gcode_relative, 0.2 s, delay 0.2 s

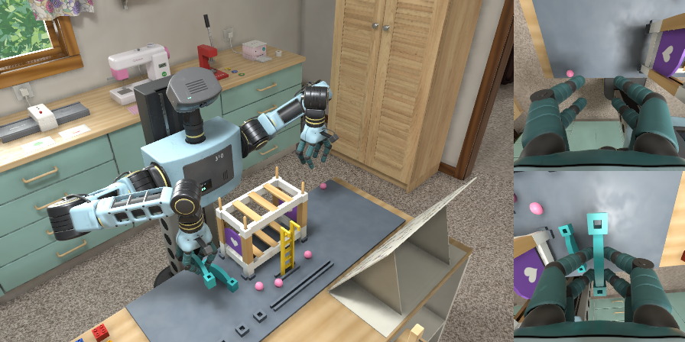R 406 -252 138, 0 0 -100, -12 -99 0, 6, tips 19 -12 130, 19 10 131, -19 11 131, -19 -11 131. L 346 258 201, 0 0 -100, -3 -100 0, 38, tips 19 27 131, 19 -27 131, -19 -27 131, -19 27 131. Base. Camera 1069 -591 923, -63 53 -57, 66 75 -4

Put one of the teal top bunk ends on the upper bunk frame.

T1 G91 G1 X-6.2 Y36.1 Z46.2 A0.0 B0.1 C1.8 S0.0
T2 G91 G1 X0.0 Y0.0 Z0.0 A0.0 B0.0 C0.0 S38.3
